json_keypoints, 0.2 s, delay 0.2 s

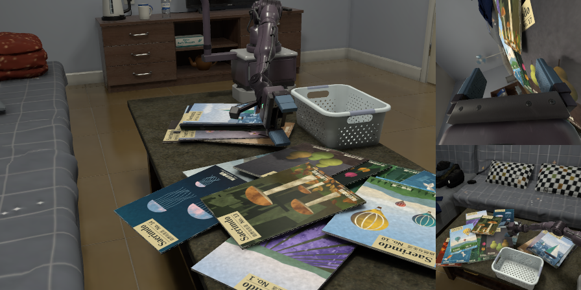R 675 -223 121, 94 -3 -34, -34 1 -94, 94. Camera 1714 -707 503, -90 27 -35, 30 95 -3
{"arm": {"points": [562.1, -219.8, 161.7, 694.3, -224.1, 174.1, 655.2, -222.9, 67.0]}}

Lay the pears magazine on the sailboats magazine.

{"arm": {"points": [590.8, -205.5, 140.0, 722.8, -214.6, 152.0, 683.6, -210.2, 45.1]}}
